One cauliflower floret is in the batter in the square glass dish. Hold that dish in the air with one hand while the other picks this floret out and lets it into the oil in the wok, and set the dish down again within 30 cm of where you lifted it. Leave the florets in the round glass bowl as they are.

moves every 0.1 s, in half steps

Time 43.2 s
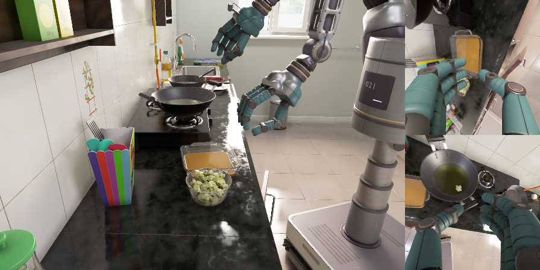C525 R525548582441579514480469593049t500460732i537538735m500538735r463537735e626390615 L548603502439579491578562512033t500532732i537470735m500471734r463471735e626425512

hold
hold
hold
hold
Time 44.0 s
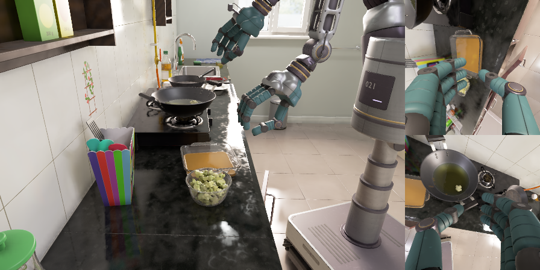C525 R525548582441579514480469593049t500460732i537538735m500538735r463537735e626390615 L548603502439579491578562512033t500532732i537470735m500471734r463471735e626425512

done
